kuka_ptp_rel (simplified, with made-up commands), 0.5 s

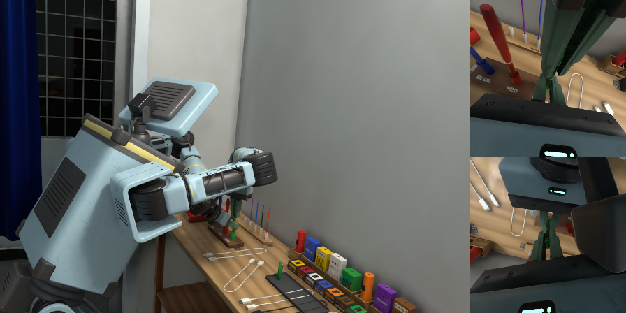R joints 135 15 -106 89 -75 79 47, 517 -35 128, 0 1 -100, -40 92 0, 9. L joints 131 -3 -120 109 41 -87 128, 518 -35 78, 83 4 -56, 4 -100 -1, 9. Torso joints 375. Base. Camera -399 -1254 678, 58 79 -21, 82 -57 9

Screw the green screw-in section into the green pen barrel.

R: PTP_REL {A1 3.50, A2 -1.20, A3 -5.08, A4 -0.11, A5 4.18, A6 -3.93, A7 56.74}
R: GRIP(0.0)
L: PTP_REL {A1 -0.14, A2 -0.02, A3 -0.10, A4 -0.05, A5 -0.09, A6 0.05, A7 0.06}
L: GRIP(0.0)
SET_torso({t1 0.9})
